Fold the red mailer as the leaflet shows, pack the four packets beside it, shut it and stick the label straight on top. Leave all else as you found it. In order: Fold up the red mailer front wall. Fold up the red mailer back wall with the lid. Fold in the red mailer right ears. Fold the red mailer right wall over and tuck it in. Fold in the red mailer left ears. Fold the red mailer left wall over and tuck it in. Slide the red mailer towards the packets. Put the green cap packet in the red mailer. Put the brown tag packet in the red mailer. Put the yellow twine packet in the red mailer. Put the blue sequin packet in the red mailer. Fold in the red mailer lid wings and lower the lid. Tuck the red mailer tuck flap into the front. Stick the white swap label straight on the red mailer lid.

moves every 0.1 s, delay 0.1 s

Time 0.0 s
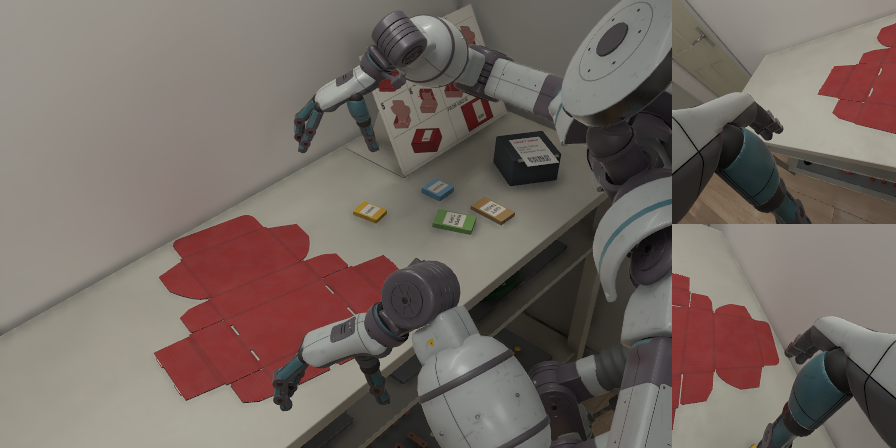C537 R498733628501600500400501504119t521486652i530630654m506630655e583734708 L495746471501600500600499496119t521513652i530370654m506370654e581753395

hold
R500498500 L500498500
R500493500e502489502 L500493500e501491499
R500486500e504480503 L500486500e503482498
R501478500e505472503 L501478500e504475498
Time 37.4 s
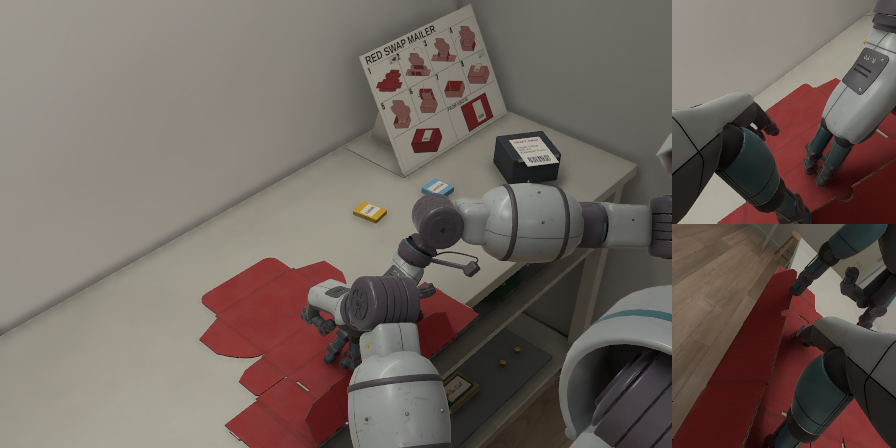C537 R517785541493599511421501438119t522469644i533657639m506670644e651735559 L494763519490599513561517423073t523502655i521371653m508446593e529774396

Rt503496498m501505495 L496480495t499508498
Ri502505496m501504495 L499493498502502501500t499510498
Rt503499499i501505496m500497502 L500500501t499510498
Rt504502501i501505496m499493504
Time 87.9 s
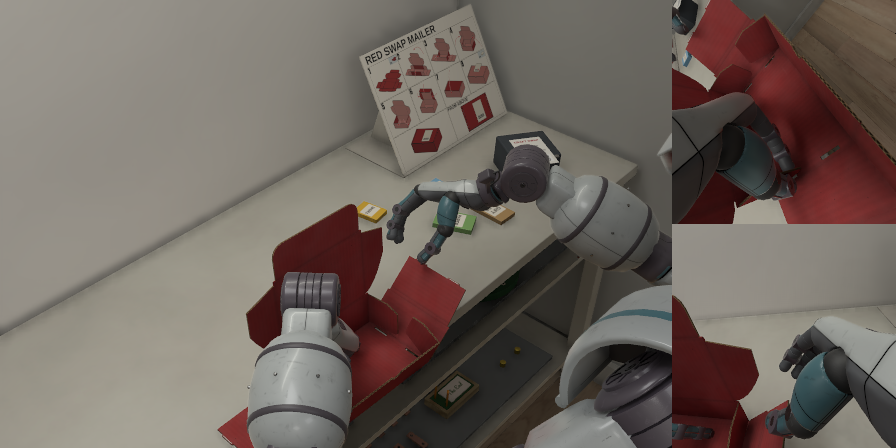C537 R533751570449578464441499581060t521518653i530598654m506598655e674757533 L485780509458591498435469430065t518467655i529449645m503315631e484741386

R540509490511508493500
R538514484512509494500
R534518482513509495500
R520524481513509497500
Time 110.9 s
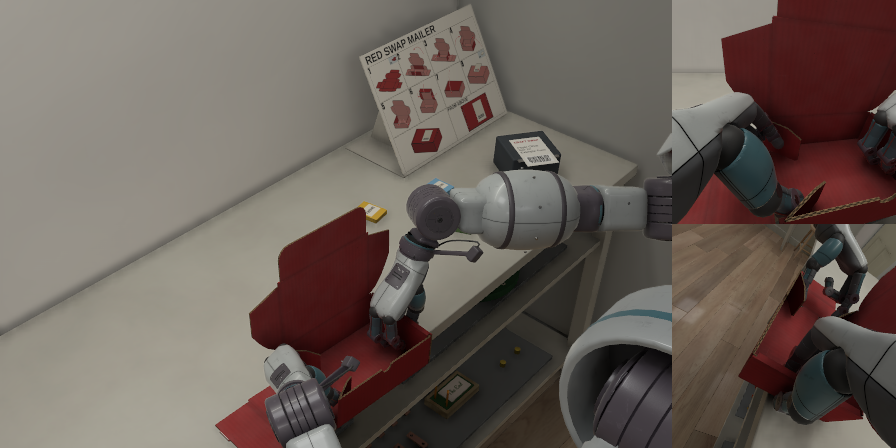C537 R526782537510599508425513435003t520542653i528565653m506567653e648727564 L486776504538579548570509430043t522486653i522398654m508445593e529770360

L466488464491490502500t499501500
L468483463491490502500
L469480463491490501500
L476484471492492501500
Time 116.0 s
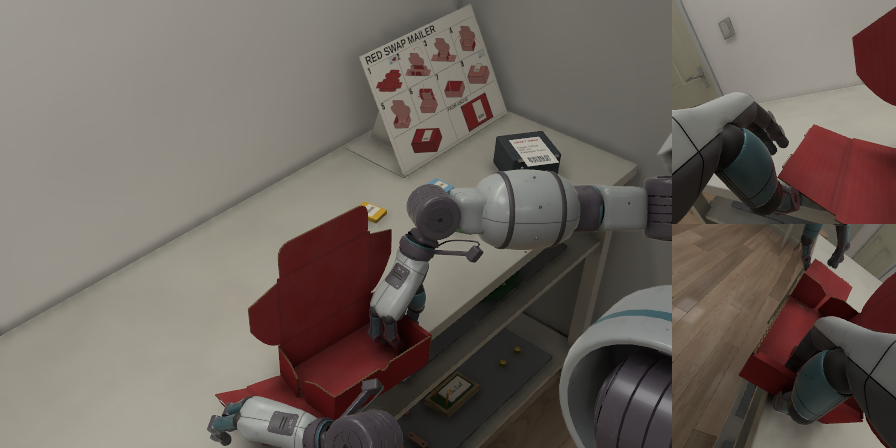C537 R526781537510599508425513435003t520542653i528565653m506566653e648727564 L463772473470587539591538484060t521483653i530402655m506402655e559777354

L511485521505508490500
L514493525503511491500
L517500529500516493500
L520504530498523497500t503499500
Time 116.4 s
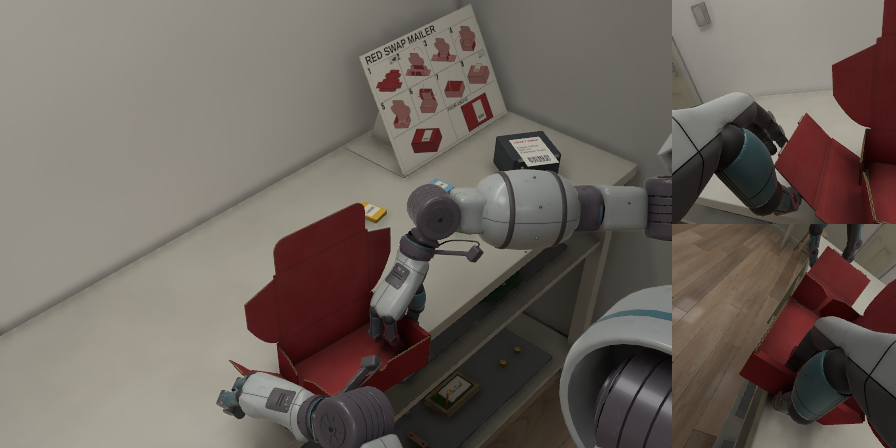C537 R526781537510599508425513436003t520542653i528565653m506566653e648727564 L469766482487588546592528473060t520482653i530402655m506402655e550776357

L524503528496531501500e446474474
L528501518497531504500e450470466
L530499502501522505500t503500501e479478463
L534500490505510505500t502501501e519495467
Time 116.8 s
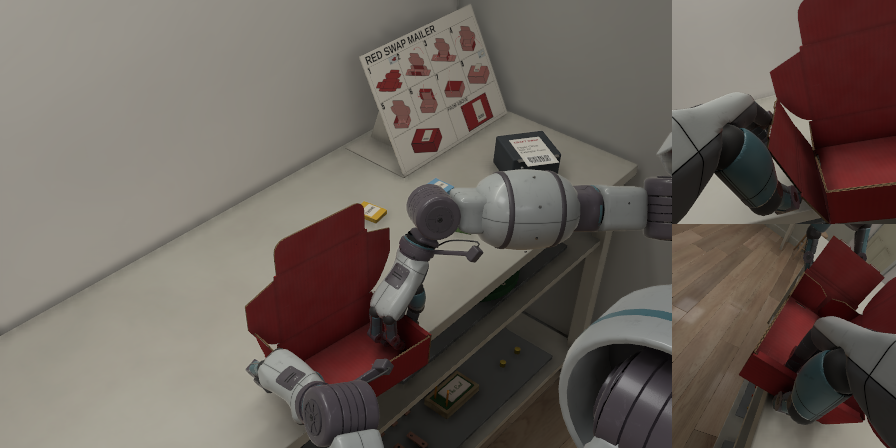C537 R526782537510599508425513435003t520542653i528565653m506566653e648727564 L480767490502590544574528439059t522481653i530402655m506402655e531768349

L536500486507499506500e552510478
L533500491507489507500t499501500e569520495
L527501500506481507500e572524514
L520501509504477506500e563523528
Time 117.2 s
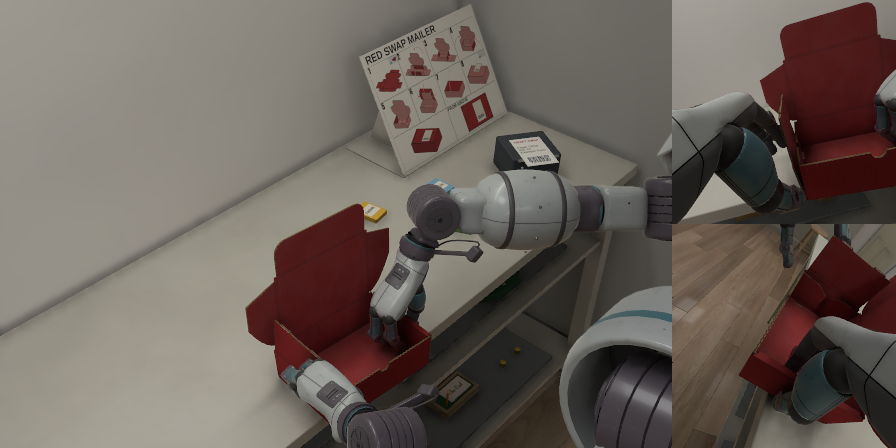C537 R526782537510599508425513435003t520542653i528565653m506566653e648727564 L493766486492585551574540446060t523482654i530401655m506402655e547769340

L511500515501482506500i500501500e542519535
L503500518497491506500e518513533
L495501519494500505500e488506523
L492502519491507503500i501501500
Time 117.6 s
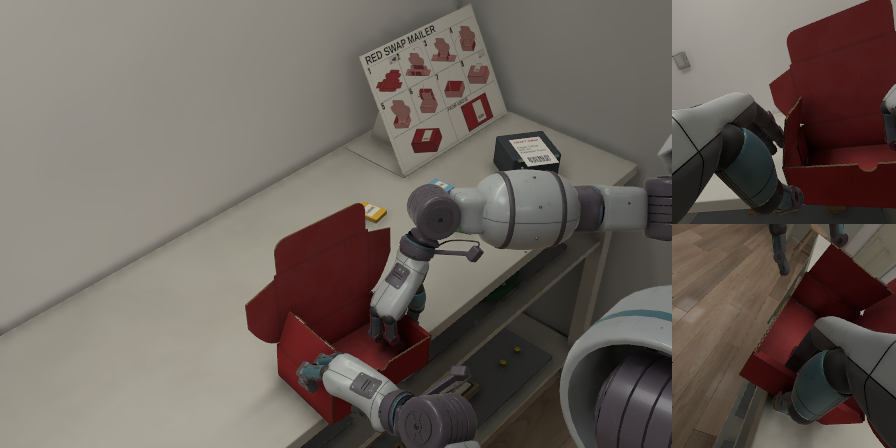C537 R526781537510599508425513435003t521542653i528565653m506566653e648727564 L497766491475584548580546461060t522483654i529402655m506402655e565777352

L494504516488511502500
L498506513486513502500i502502500
L500508510484511501500
L498508508484508500500
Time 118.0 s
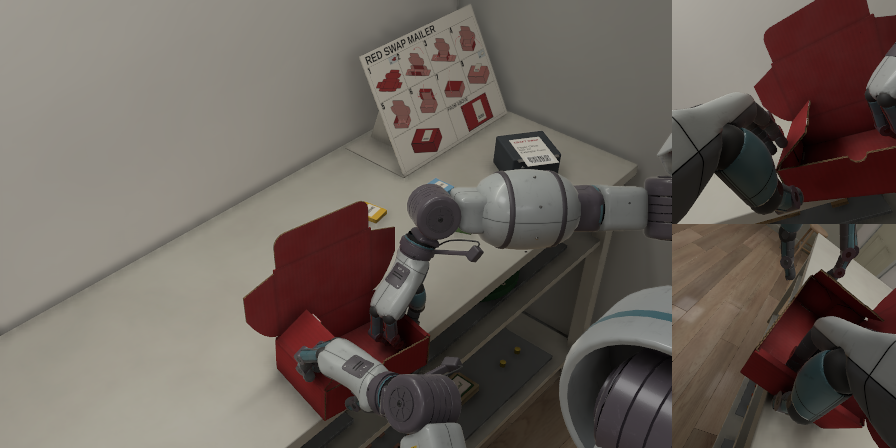C537 R526781538510599508425513436003t521541653i528565653m506565653e649727564 L495767495477590538571542444061t522483654i529401654m506402655e549776356

L497508506484503499500i502502501
L496509503485501500500i502502500
L493509498489513503500e492497501
L489510493493528504500i500501500e493492477
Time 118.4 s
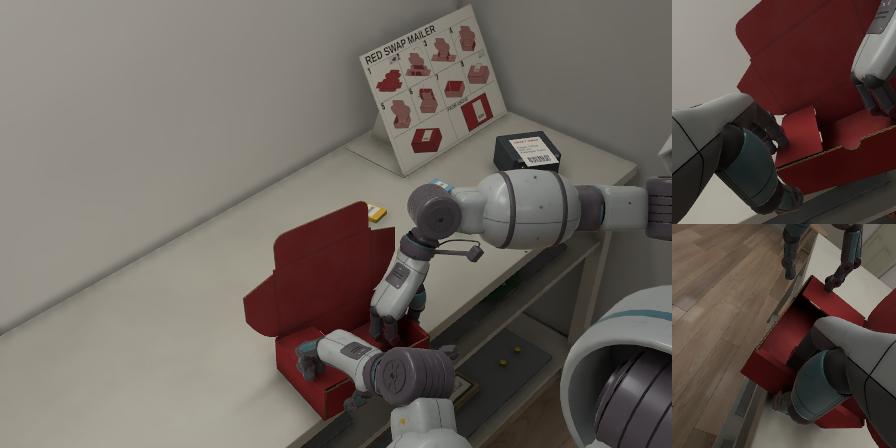C537 R526781538510599508424513436003t521542653i528565653m506565653e649727564 L495768496477595522568532434060t522483654i531402655m506402654e538774363

L486510495497531504500e481484467
L484510501499523504500m499499501e470481475
L485510512499506502500
L487509518498492501500
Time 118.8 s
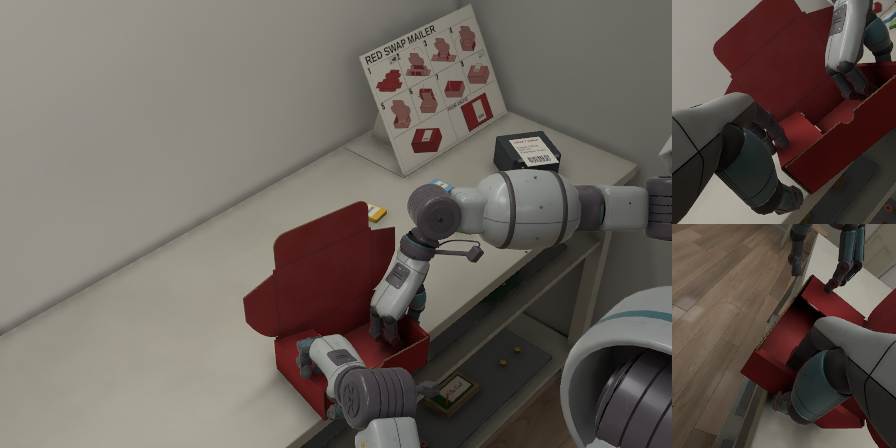C537 R526782538510599508424513436003t521541653i528565653m506565653e649727564 L491768494477593528537535414060t522483654i531402655m506403654e532769353

L492508516497490500500i499501500
Lm500498502
L495508503498498499500i499500500m501497502
L496509501
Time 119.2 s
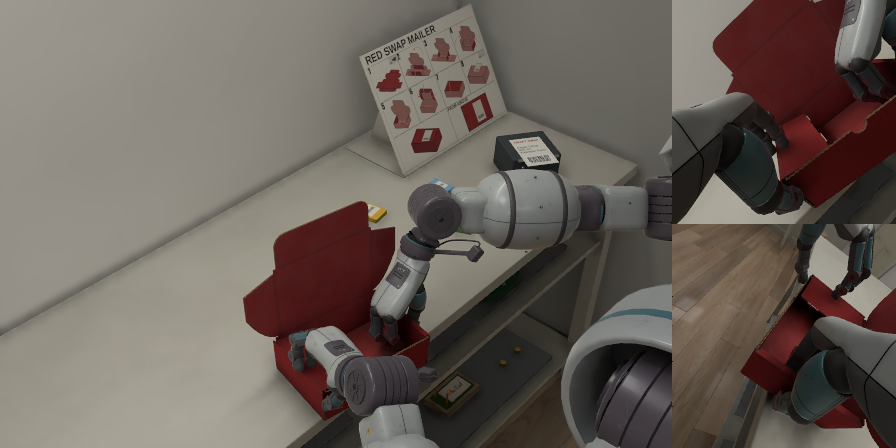C537 R526781538510599508425513436003t521541653i528565653m506565653e649727564 L489768499474593526545536418060t522483654i530403655m505402655e535773361

Li499500500
Lt499499499
hold
L496508501497503500500t500496500i500504500m500504500
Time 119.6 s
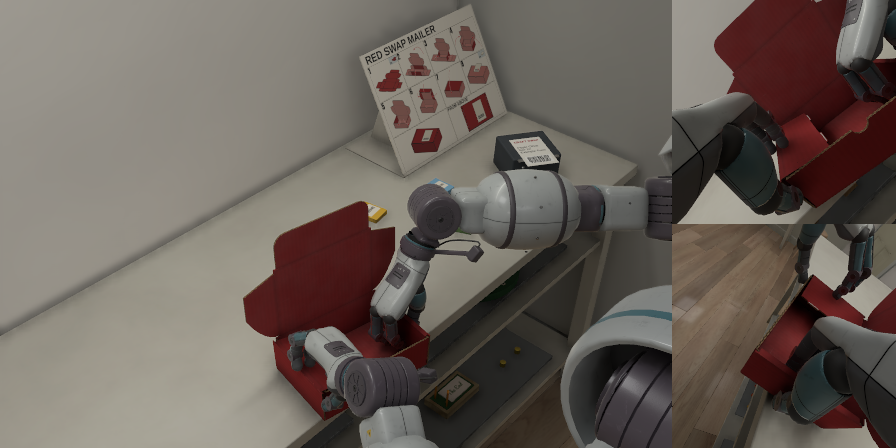C537 R526781538510599508425513436003t521541653i528565653m506565653e648727564 L489769499473593526545536418061t522483653i530402655m506400655e536773361

L495507500496508502500t500493500i500507500m500508500
L495507502495512504500t500500501i500511500m500511500
L497508506495514506500t499500500i500512500m501513500
L498509509497514507500i500513500m501514499
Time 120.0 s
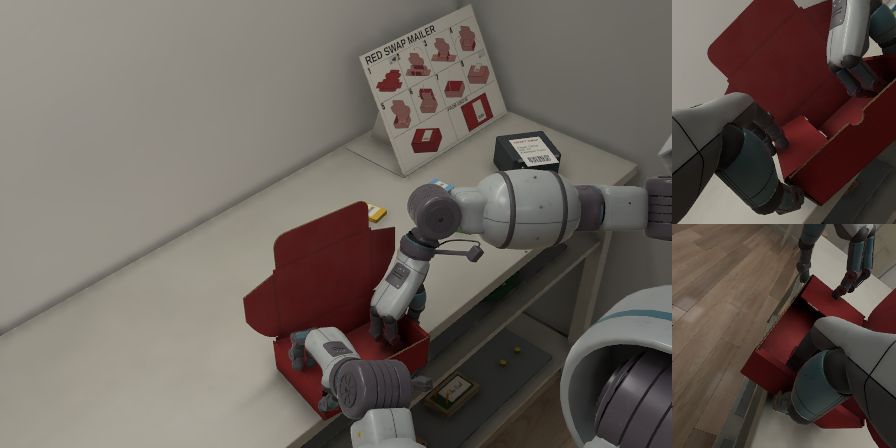C537 R526781538510599508425513436003t521541653i528565653m506565653e649727564 L488768499471592527533536413059t523484654i530405655m505404655e530770357

L500510509499514508500t500493499i500503499m501502499
L500510508500516507500t501480497i500509497m501505498
L500510508500519505500t502470495i500515496m502507498
L500509510499523502500t502473494i500516496m502506499
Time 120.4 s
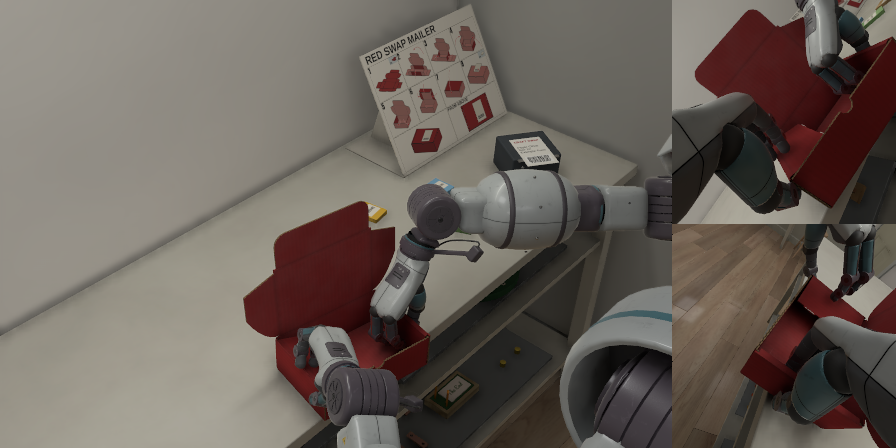C537 R526782538510599508425513436003t521541653i528565653m506565653e649727564 L487769501466588534511540409038t522472652i529413654m504415652e521764352

L501509511498527498500t502487498i500511498m502501501
L500512511495529495500t502493499i500509499m501500502e433443497
L500515512490529494500t502497500i500505500e443453514
L502518514484528496500t501502501i500501501m501492506e454467532
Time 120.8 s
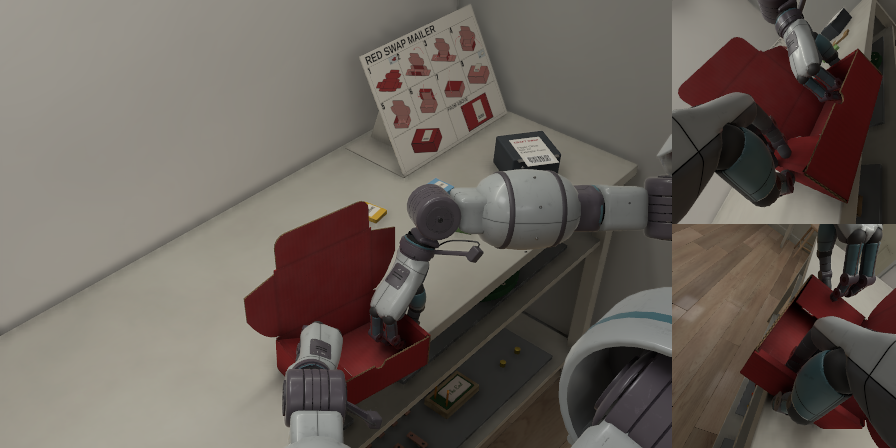C537 R526782538511599509425514436003t521541653i528565652m506564653e649727564 L485768504479588542479538410013t521460650i529423653m505430647e498745346

L503522516479527499500t501506502i500497501m500488508
L504527515477526502500
L504531513477526504500
L504534510479524506500m499478516
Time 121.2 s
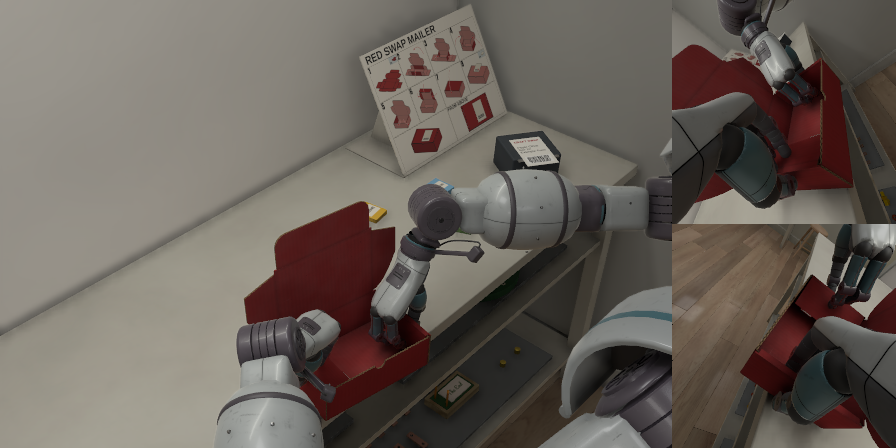C537 R526782538510599509425513436003t521541653i528565652m506564653e649727564 L485770508488596525447515416016t521467653i529420654m507442637e482733361

L503536508480521507500
L501537506483516506500t501497499i501500500
L499537505486511503500t501497499i501499500m499472522
L496535503490506501500t501496500m499471524
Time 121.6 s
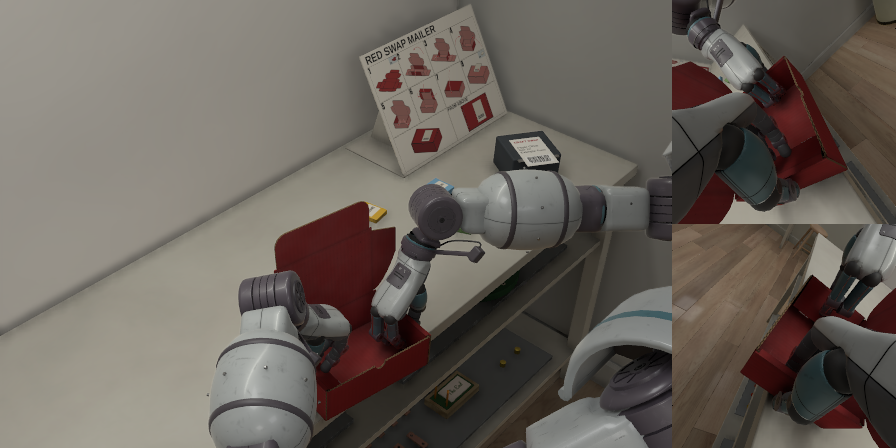C537 R526781538510599508424513436003t521541653i528565653m506565653e648727564 L487774510480598505426489434020t520475653i530420654m507449628e475728383

hold
Lt501490499i500501500m499484512
Lt501492499i500500501m500502499
Lt500491499i500501501m500507498
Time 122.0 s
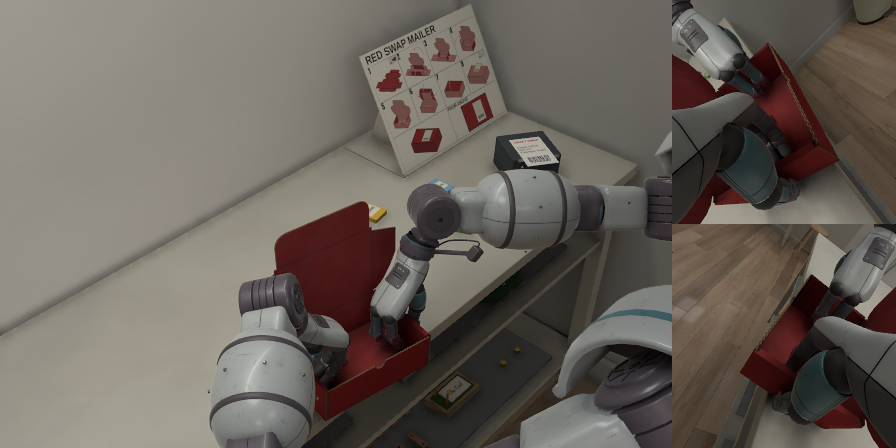C537 R526782538511599508425513436003t521541653i528565652m506564653e649727564 L486781510481598501425486436033t521472654i530419654m506419654e476730385

L498502501t500490498i500502500m500507497
L496502499503499499500t500489498i500504499m500507498
L493502496506498498500t500488498i500505499m500506498
L493501496506499497500i500507498
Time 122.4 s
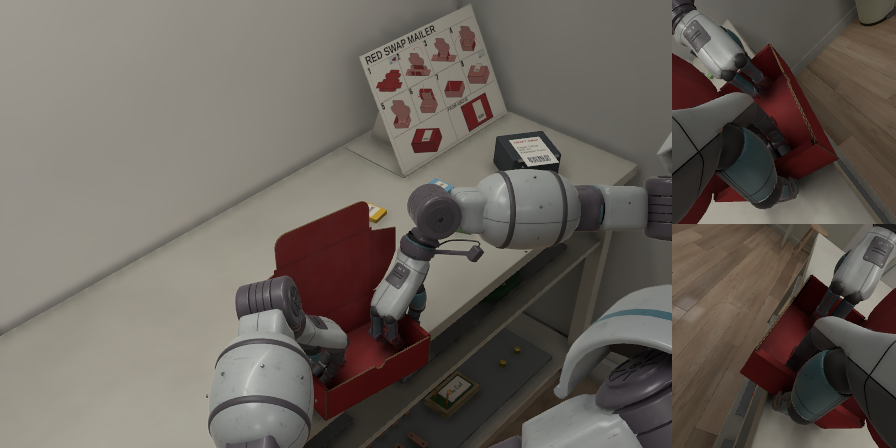C537 R526782538510599508425513436003t521541653i528565652m506564653e649727564 L485781509482598504425489435027t521469653i530422654m506422653e476730384

L493501497504500496500t501490498i500504499m500508496
L493501497504500496500t501491498i500506499m500510496
L493501497503500496500t500491498m500511496
L493501496503500497500t500491498i499507498
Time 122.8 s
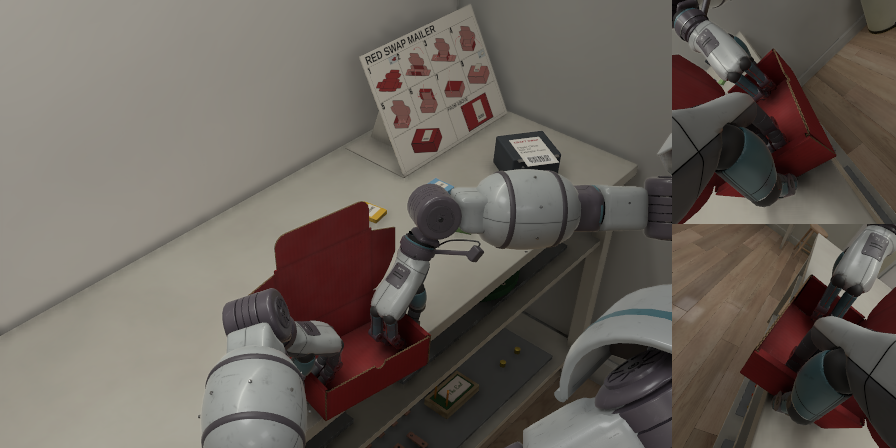C537 R526782538510599508425513436003t521541653i528565653m506565653e649727564 L484781508489599511424499435023t521464652i530421654m506421654e477731378

L492502496503500497500t500491498i499508498m501512495
L492502496503500496500i499509497m501513494
L491502496503500496500t500492498i500510497m501514494
L491502497503500496500t500491498i500511497
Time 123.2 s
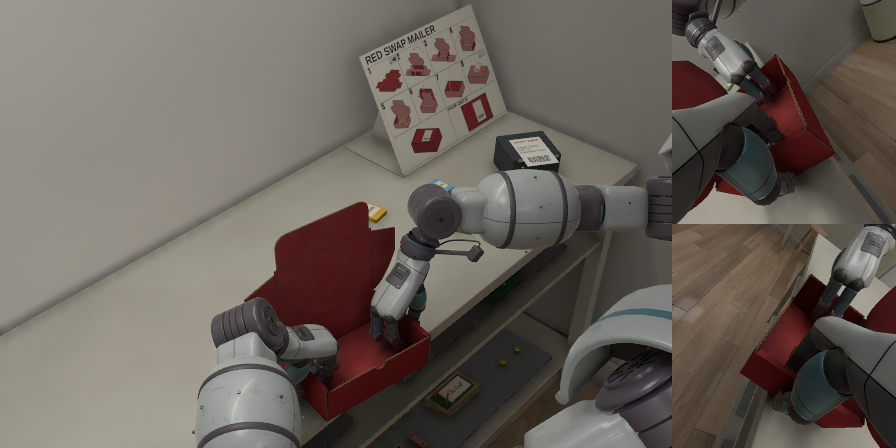C537 R526782538510599508425513436003t521541653i528565653m506565653e649727564 L484781507494599515424505435021t521462652i530420655m506420654e478732376

L492502497503500497500m501515493
L493502498504501497500t500493498i499511497m501515493
L494502498503500497500t500493498m500515493
L495501499502500497500
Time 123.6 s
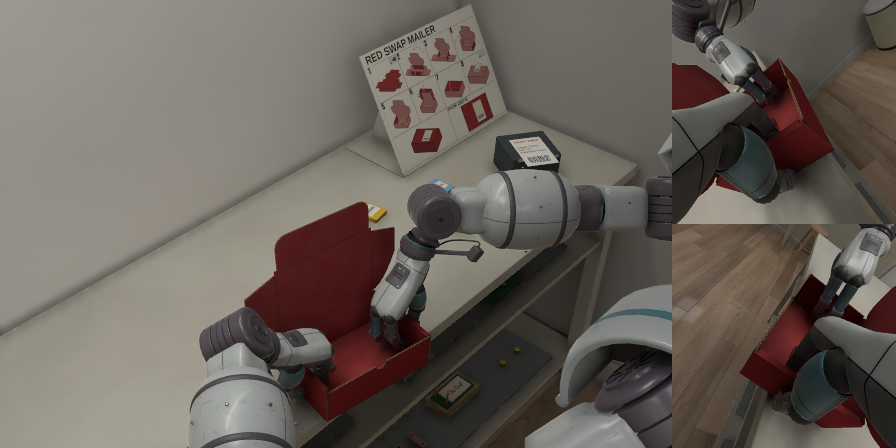C537 R526782538510599508425513436003t521541653i528565652m506565653e649727564 L483781507499598520423512437014t522457651i530424654m507423653e479733374

Lt500493498i500509497m500514493
Lt500491498i500511497m501516492
Lt500490498m501516492
L496500500t500490497m501516492
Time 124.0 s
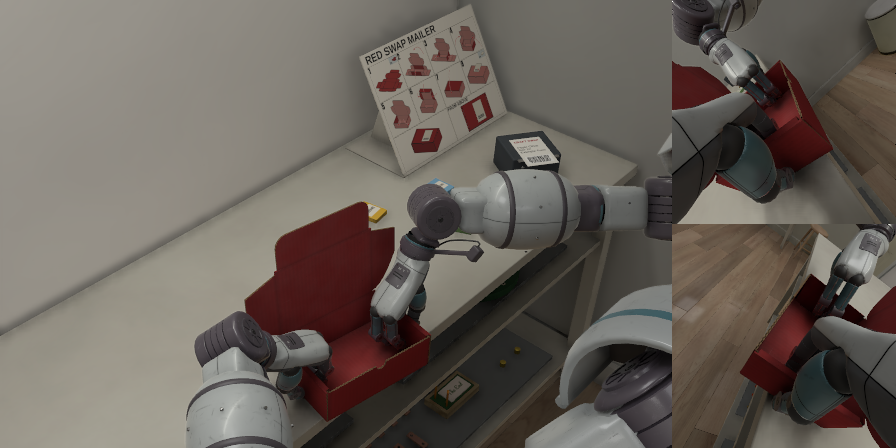C537 R526782538510599508425513436003t521541653i528565652m506565653e649727564 L482781506501598521423514437006t522455651i530429653m506428651e480734373

Lt500489497i500507498m501515492
L497500501498499502500t500488496m501516492
L498500501496498505500i500507498
L499499502494498508500t500487496
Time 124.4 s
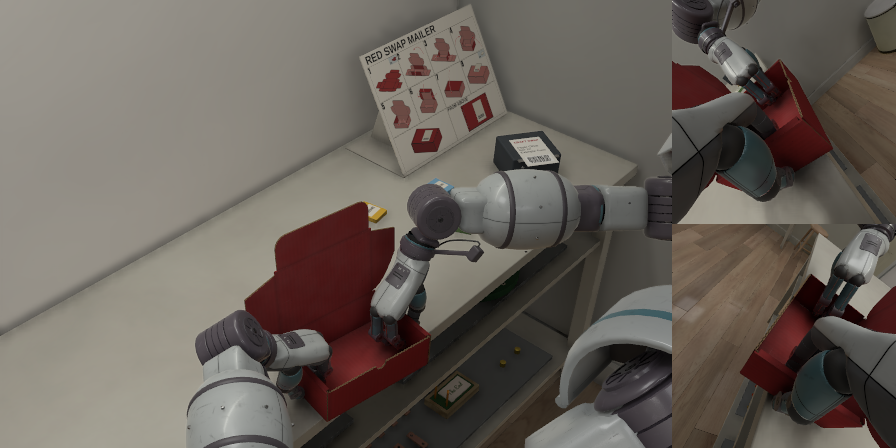C537 R526782538510599508425513436003t521541653i528565652m506565653e649727564 L482781506499598519424512437005t522455651i530430653m506429651e479733373

L498499502493498509500
L498499502494498507500
L497499502
hold
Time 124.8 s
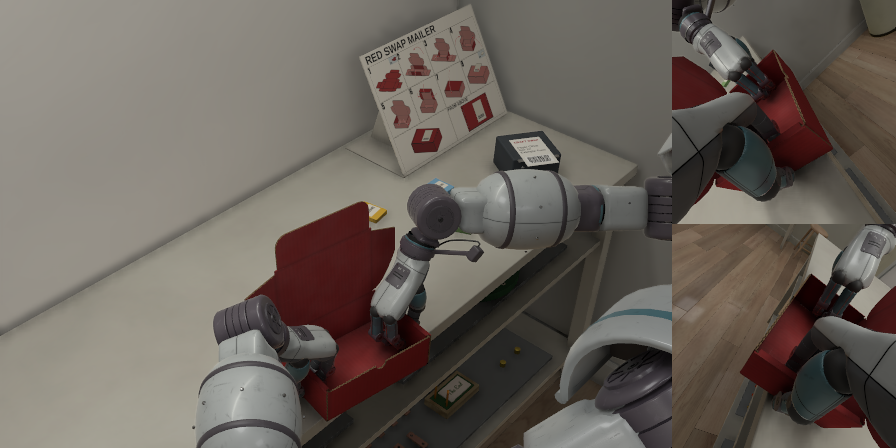C537 R526782538510599508425513436003t521541653i528565652m506565653e648727564 L483781507489599512424499435005t521455652i530431653m506430651e477731376

hold
Lt500493498i500503499m501508496
Lt500501500i500501500m500501500
L498500501t500499500i500501500m500501500
Lt500499500i500501500m500501500
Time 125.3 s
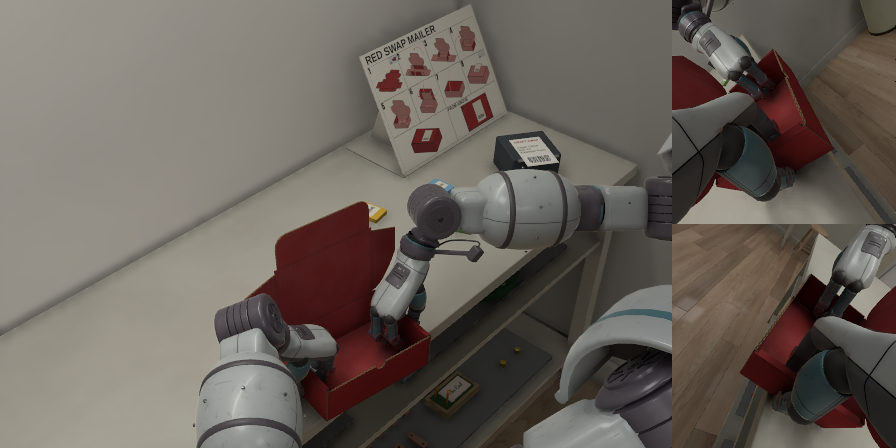C537 R526782538510599508425513436003t521541653i528565652m506565653e649727564 L483781507489599511424499435007t522456652i530430653m506428652e477731376

L499491501496500500500m500502499
L499475503490502500500
L498462506486503499500i500502499
L498458506484504498500m500503498
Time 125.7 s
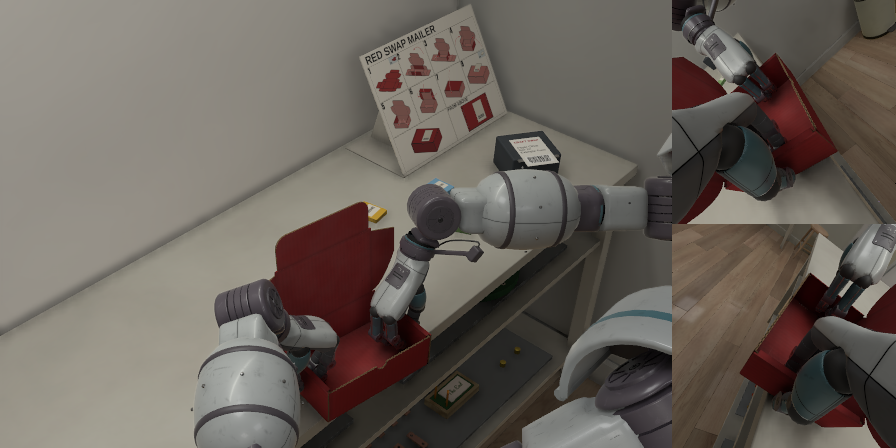C537 R526782538511599508425513436003t521541653i528565652m506565653e649727564 L483775507489599504423494436007t521457652i530429654m506428652e476729379

L498463504485504502500t500498499i500503498
L498472501486503509500t500497499e486475529
L498487499489502511500t500499500i500499500m500500501
L498501500t500503501i500495502m500497503
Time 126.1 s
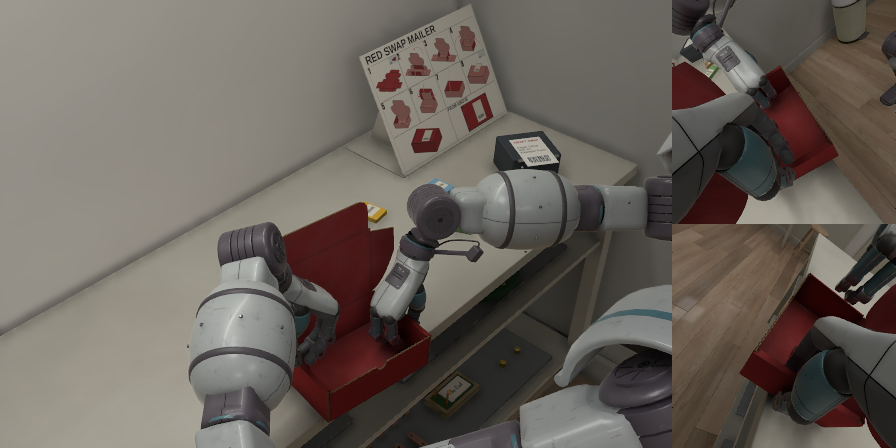C537 R526782538511599508425513435003t521541653i528565652m506565653e648727564 L482762506482597485422477442003t522455651i530432652m506431650e470720392

L498510500i500494502m500496503
L498513500t500504501m500496502
L498513500i500497501m500497501
L497514500
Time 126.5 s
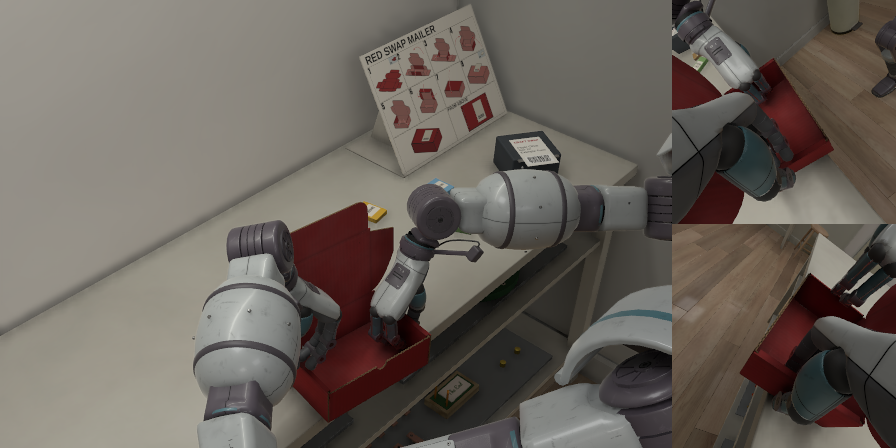C537 R526782538511599508425513435003t521541653i528565652m506565653e648727564 L481764506479596483422473444010t521458653i530426654m506428652e470719394

L496517499499500500500m500496503
L495520498m500494504
L494520497m499492506
L494519497m499489508
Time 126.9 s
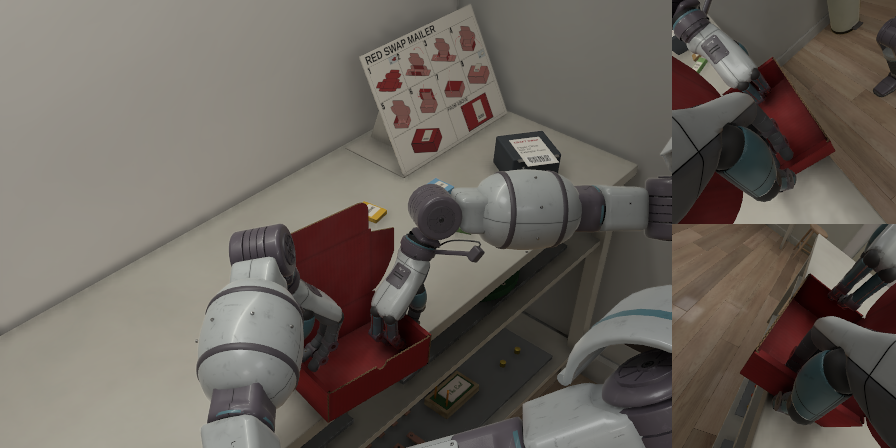C537 R526782538510599508425513436003t521541653i528565653m506565653e648727564 L482766507479596484422473444010t521459653i530425655m506433648e470720395

Lm499487510
Lm499485511
Lm499483512
L492515496t500503500i500498500m499478512
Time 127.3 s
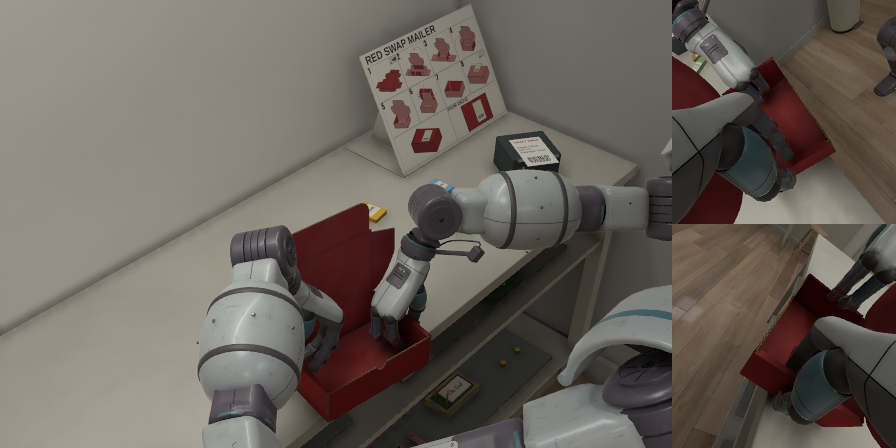C537 R526782538510599508425513436003t521541653i528565653m506565653e648727564 L482766507479596484422473444009t521459653i530425655m506433648e470720394

R501510502 L493510496t500506501i500494500m499474512
R501508502 L494503497t500509500i500491500m499471511
R501505501 L496497499t500511500i500489500m499461509
R501503501 L498492499499498499500t500512500i500488500m499462507
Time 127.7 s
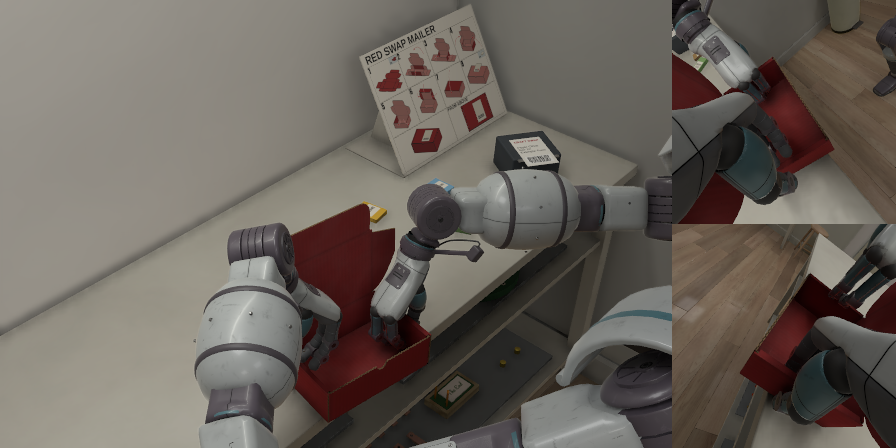C537 R526782538511599508425513435003t521541653i528565653m506565653e648727564 L481764506478596484422473443023t521466653i530418655m506425653e470720394

R501502501 L498488493503487499500t500512500i500488500m499457503
R501502503 L495481484507475498500t500511500i500489500m500495497
R503502512501499500500 L492482475511467498500t500508500m500509497
R504502522501497500500 L489485471512465497500m501516497
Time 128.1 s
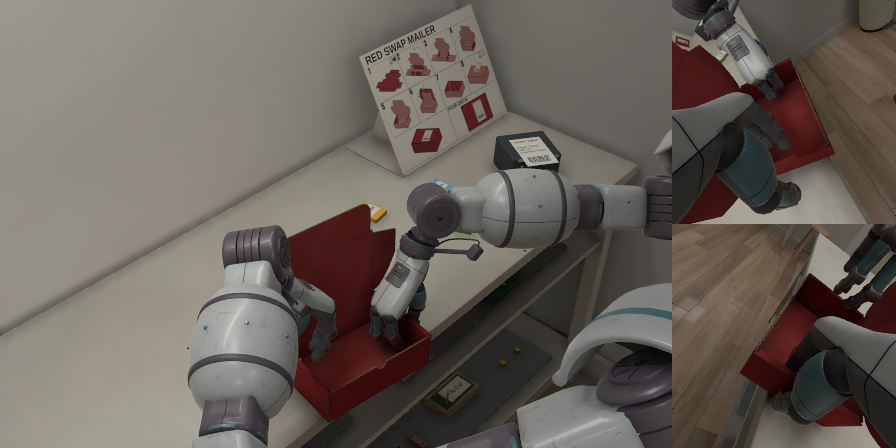C537 R526781538511599508425513435003t521542653i528566653m506566653e649727565 L480759502484598485437478426063t521479653i530404655m505388657e469719387

R505503529501496500500 L488488471512465497500e507492433
R505503531500496499500 L488489472512466497500
R505503531500497499500 L489490472512466498500
R505503530501497500500 L491491473511469498500
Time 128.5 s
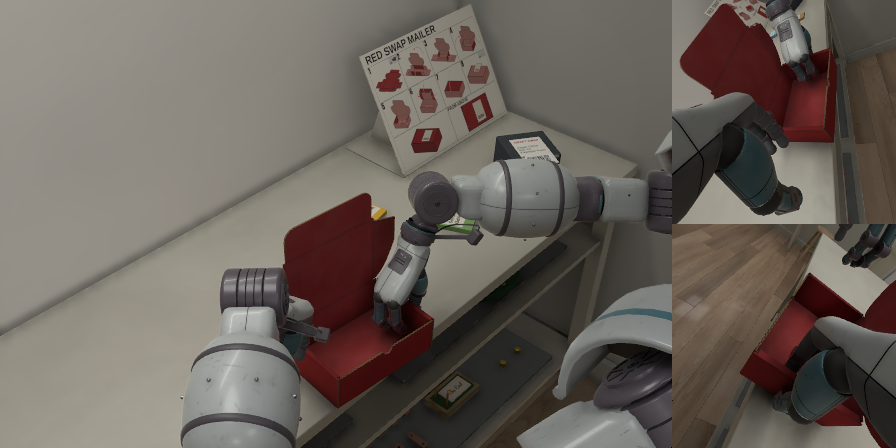C537 R528781549511599508428514431003t521542653i528566653m506566653e650725566 L476753491492600495479494402061t521482653i530402655m506401654e472716361

R506503530501496500500 L494494483507480499500
R506503531501496500500 L498498494
R504503531500496499500
R504503531501497499500
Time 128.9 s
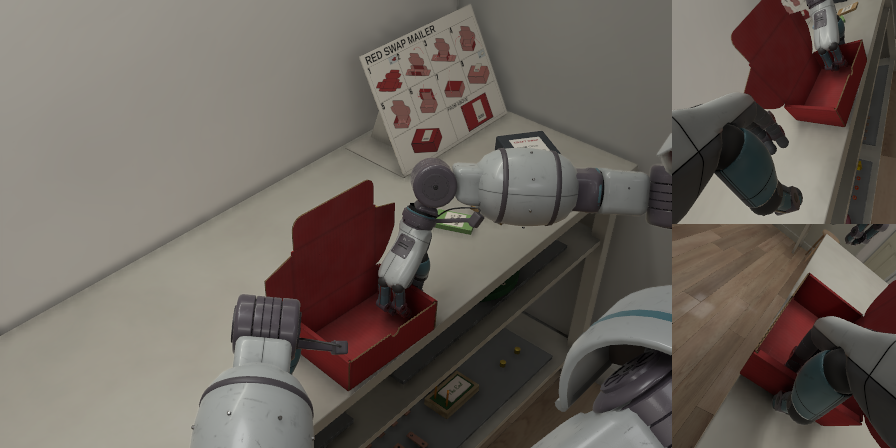C537 R530781560510599509432513428003t521542653i528566653m506566653e650723567 L474751485494600502503503400061t521482653i530402655m506401654e475714346

R504503530501497500500
R505503528501497500500
R504503519
hold
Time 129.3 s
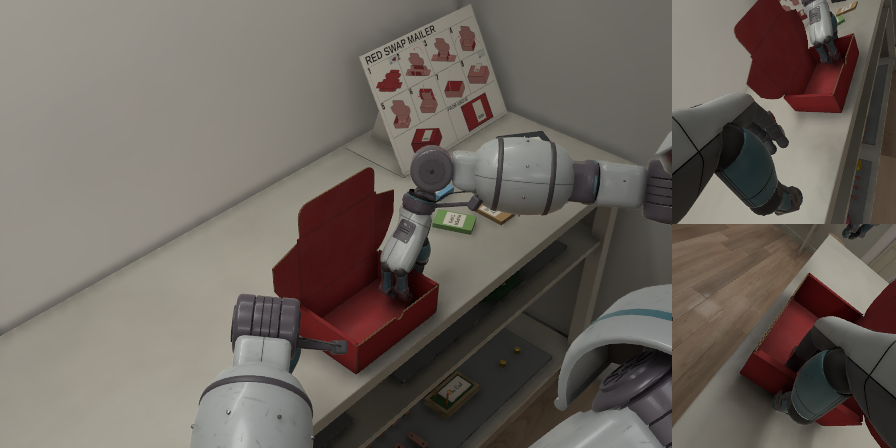C537 R532781571509599509435513425003t521542653i528566653m506566653e649721568 L474751485494600502503502400061t521482653i530402655m506401654e475714346

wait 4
L500500500
hold
hold
L500501500
hold
hold
